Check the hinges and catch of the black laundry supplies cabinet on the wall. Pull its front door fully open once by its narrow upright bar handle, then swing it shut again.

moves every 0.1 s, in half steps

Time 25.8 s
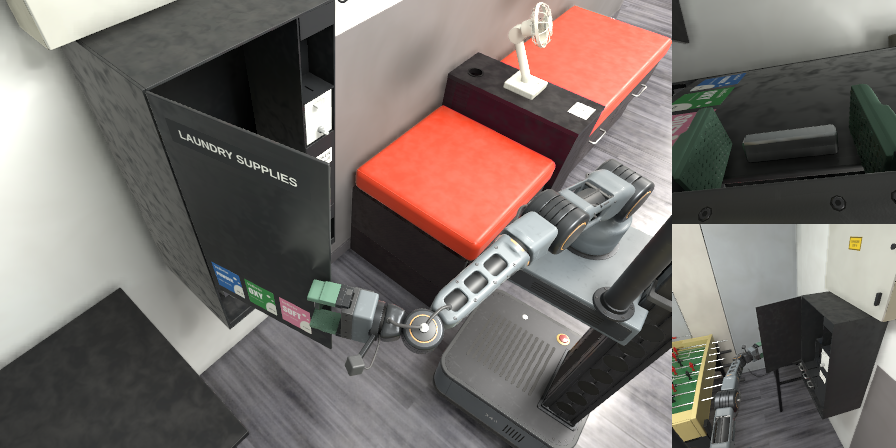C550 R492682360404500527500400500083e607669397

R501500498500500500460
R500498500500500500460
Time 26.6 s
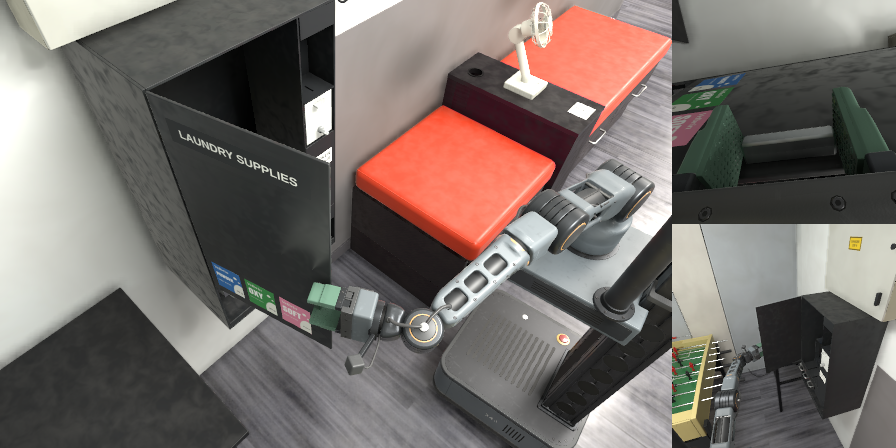C550 R492681360404500527500400500066e607669397

R507504514
R515502529500504500500
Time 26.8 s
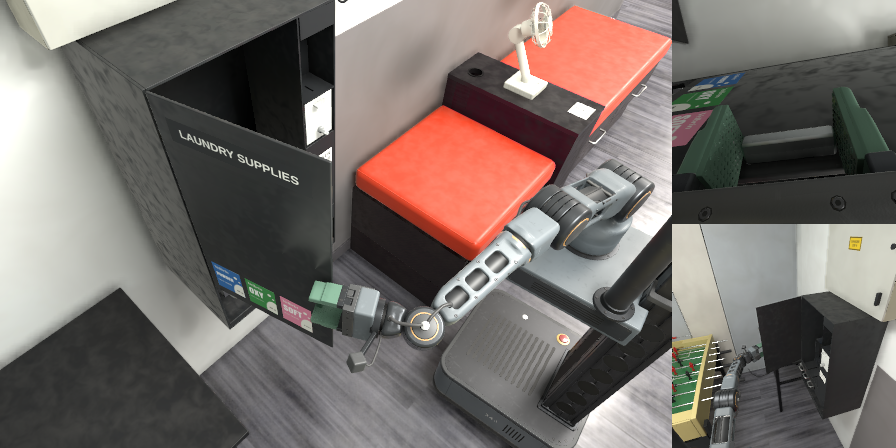C550 R493681361404499526501400500066e607666398

R524502549500508500500
R530502567501510498500
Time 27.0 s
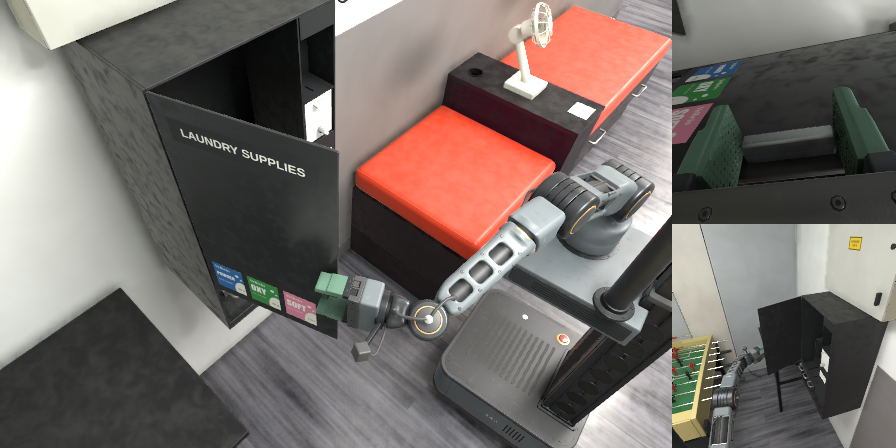C550 R496681367404500529500400501066e609660400

R533502585501512498500
R529502596501514498500
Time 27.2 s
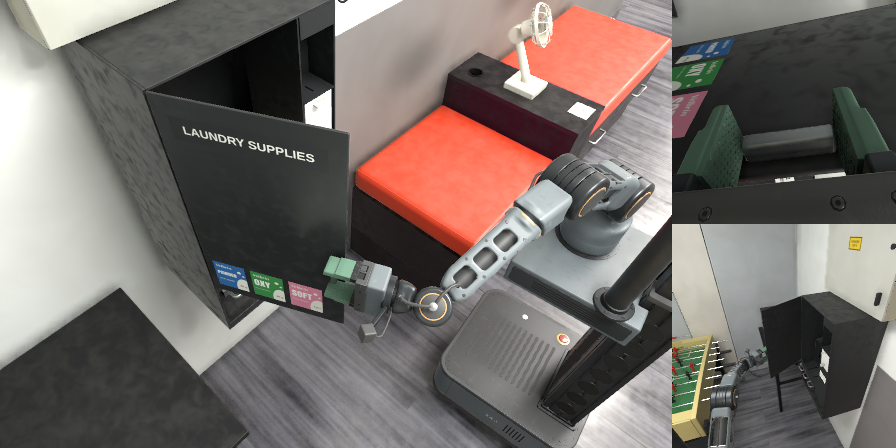C550 R500681376405500532500400500066e611652404

R522502600501514498500
R516502605501514498500
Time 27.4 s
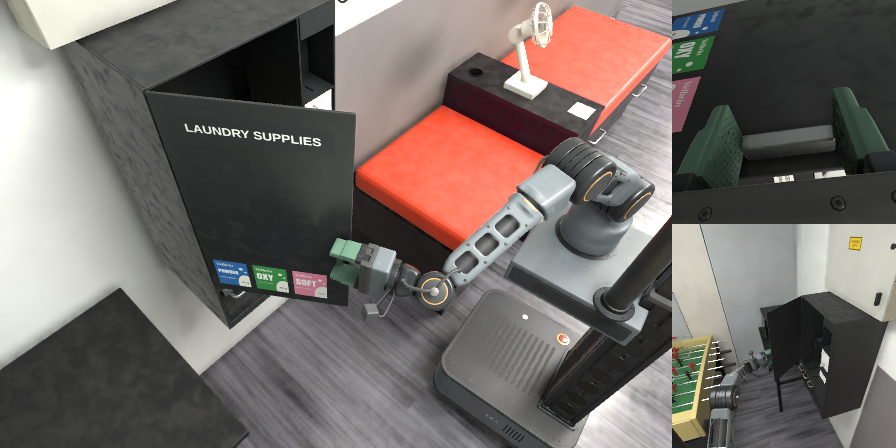C550 R502681387407500536501400500066e613647408

R507502609501514498500
R500502608501514498500
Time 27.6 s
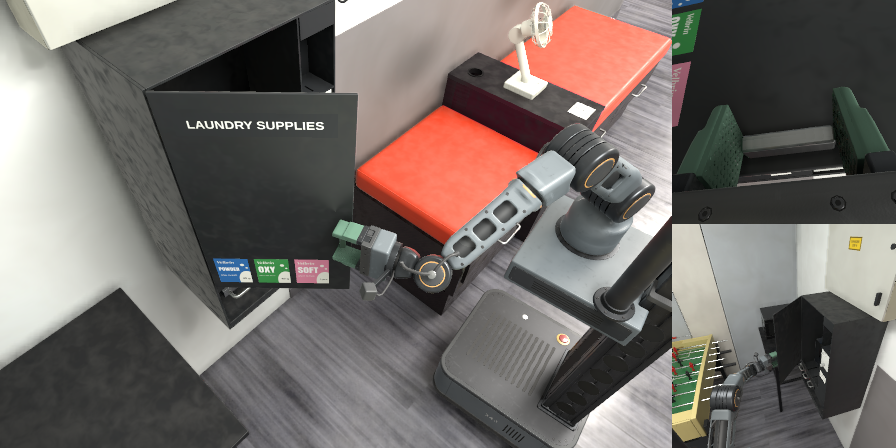C550 R503681399409500540501400500066e614643413

R492502606500514500500
R484502605501514498500
